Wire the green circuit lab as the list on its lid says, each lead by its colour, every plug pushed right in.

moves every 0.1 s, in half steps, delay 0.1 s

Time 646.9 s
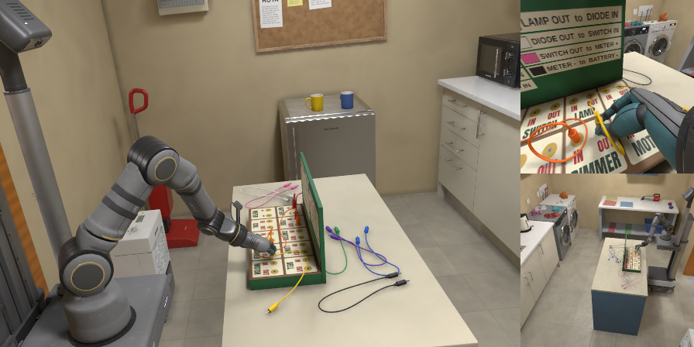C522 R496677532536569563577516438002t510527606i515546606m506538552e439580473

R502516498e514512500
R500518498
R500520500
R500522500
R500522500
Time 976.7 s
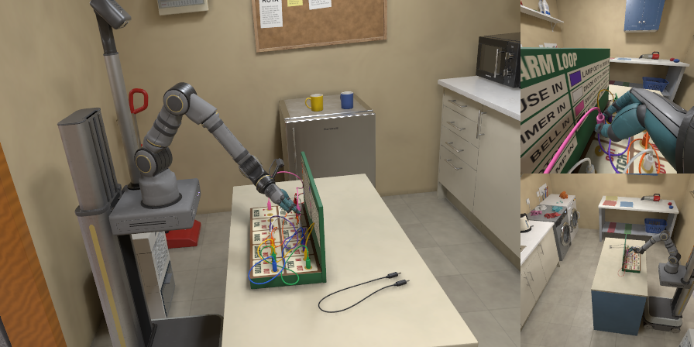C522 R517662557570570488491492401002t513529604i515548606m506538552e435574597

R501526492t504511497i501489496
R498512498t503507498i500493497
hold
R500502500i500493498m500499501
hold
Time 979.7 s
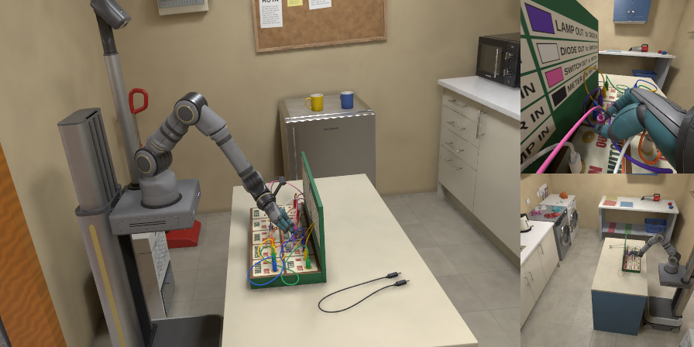C522 R514675554567572483484492402003t513528604i513548605m506537553e441581594

R496500485
hold
R499498494
R502486498
R504472501
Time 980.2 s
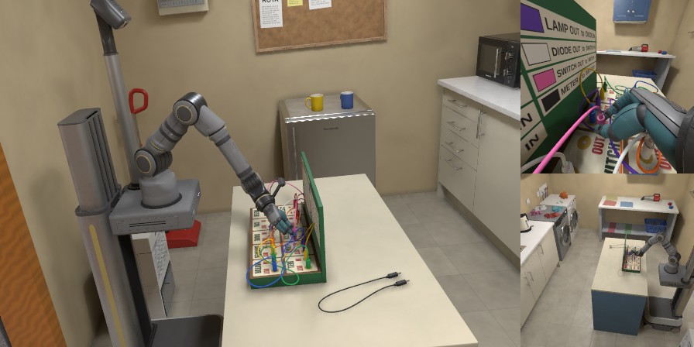C522 R513675552567572483484492402003t513528604i513548605m506537553e441581594

R513466508
R522468514
R528480517
R528490515
R520496512
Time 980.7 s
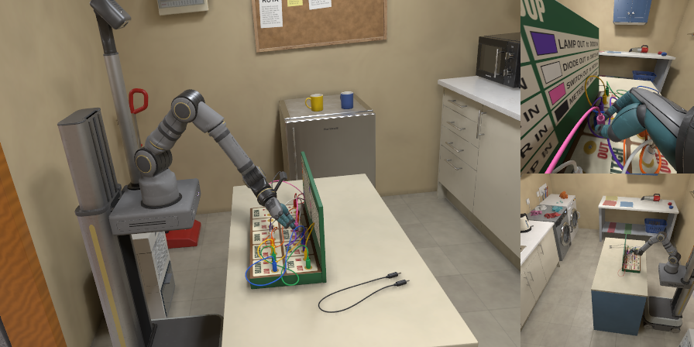C522 R516670553567572483484492402003t512528604i513548605m506537553e439579595

hold
hold
hold
hold
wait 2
R501508504509500497500
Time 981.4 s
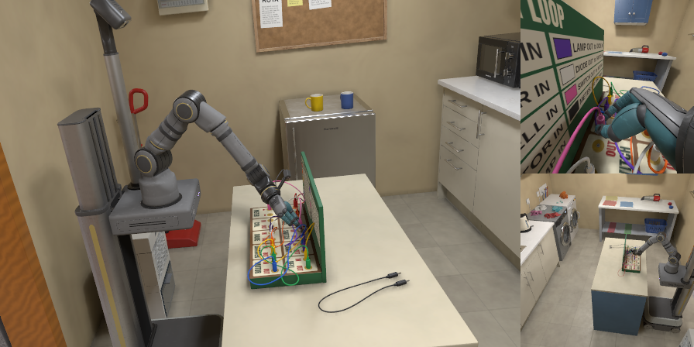C522 R518670555567572483484492402003t512528604i513548605m506537553e440579596

R505516509517500495500
R504522511521500496500
R505522509519498495500
R503518507
R502516502
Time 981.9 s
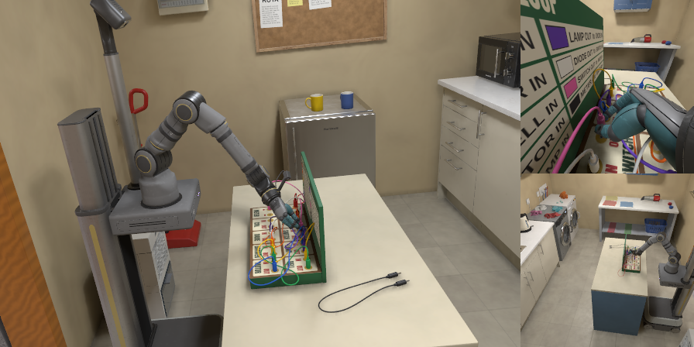C522 R519673557569572490484502401003t512528604i513548605m506537553e440580595

R500512500
R500510500
R500510500
R500510500
hold
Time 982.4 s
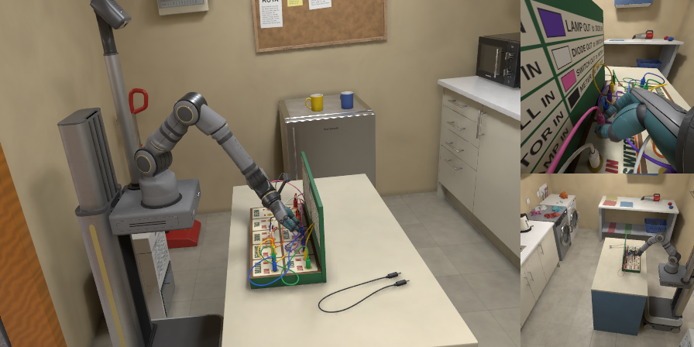C522 R519675557569571492484504401003t512528604i513548605m506537553e441581594

hold
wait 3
R500502500
hold
hold
R502502500
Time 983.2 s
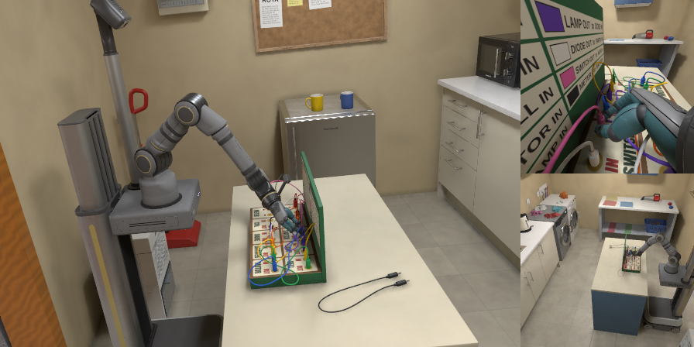C522 R519676557569571492484504401003t512528604i513548605m506537553e442581594

hold
hold
Rt501509497i502490497
Rt501511497i502489496
R500502498502500500500t501514496i502486495
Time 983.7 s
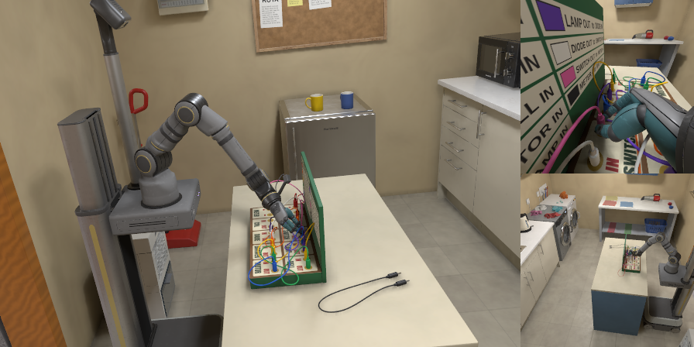C522 R519676557569571492484504401003t513528604i513548605m506537553e442581594

R500504498t501512497i502488496m500501499
R500508498504500501500t501513496i502487495
R500512500t502515495i503485494
R500516500t502517494i503483493
R500518500
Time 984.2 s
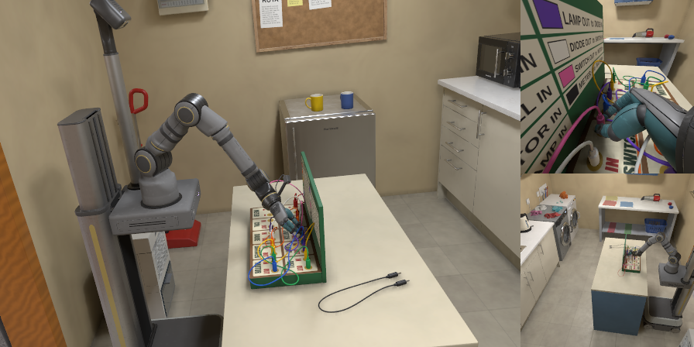C522 R519677557569572492484505401003t513528605i513548605m506538552e442582593

R500518500
R500520500
R502522500
R502524498500500500500
R502522498
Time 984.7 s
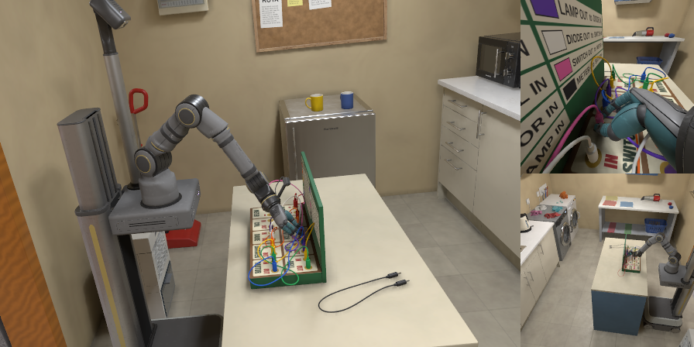C522 R518679557570571493484506401002t515528604i518547606m506538552e443583593

R502520500
hold
R504518501
hold
hold
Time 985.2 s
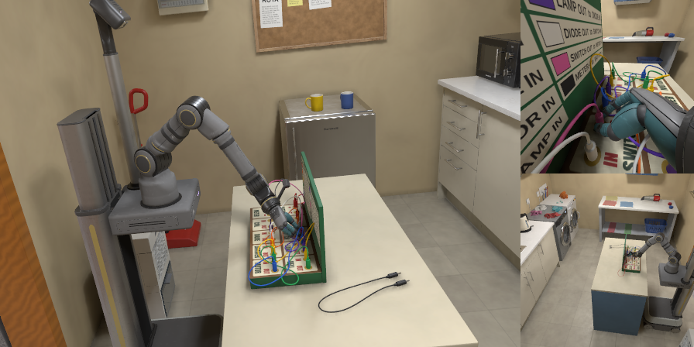C522 R518680557570571492484505401002t515528604i519547606m506538552e443584592

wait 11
R504516501
R504518501
R504520501
hold
R504520501
hold
hold
hold
hold
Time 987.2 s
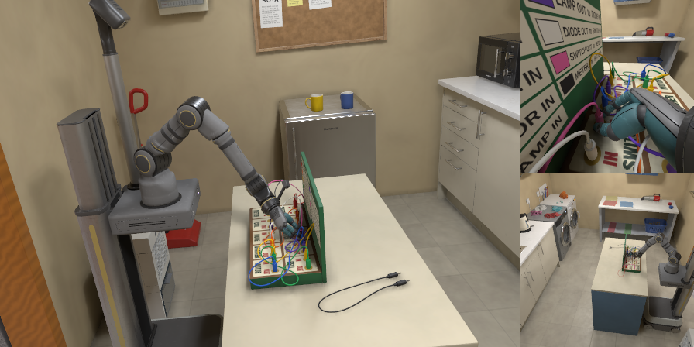C522 R518681557570571492484505401002t516528604i519548606m506538552e444584592

hold
hold
hold
hold
hold
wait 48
